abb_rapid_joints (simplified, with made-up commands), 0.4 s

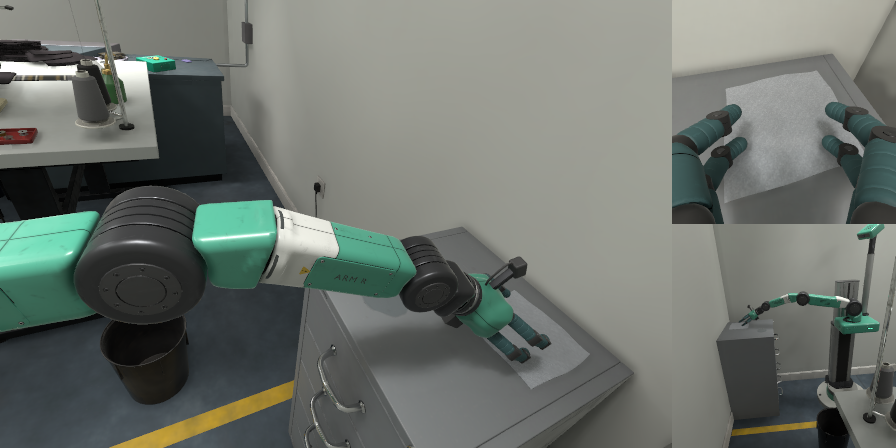R joints 102 74 34 1 14 89, -124 -877 821, -17 -83 -52, -98 20 0, 78, tips 18 -47 147, 18 47 147, -18 47 147, -18 -47 147. Torso joints 646. Camera -300 -402 1239, 70 -42 -58, -42 -90 13
MoveAbsJ [101.9,73.6,33.9,1.2,14.1,88.7], v10, fine, tool0;
g_MoveTo 78.3;
Set_thumb [18.4,-47.4,147.0];
Set_index [18.4,46.9,146.9];
Set_middle [-18.4,46.9,146.9];
Set_ring [-18.4,-46.9,146.9];
Set_torso [646.1];

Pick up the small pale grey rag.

MoveAbsJ [101.9,76.7,32.3,0.3,11.1,89.7], v60, fine, tool0;
g_MoveTo 78.7;
Set_thumb [18.4,-47.8,147.2];
Set_index [18.4,47.3,146.9];
Set_middle [-18.4,47.3,146.9];
Set_ring [-18.4,-47.3,146.9];
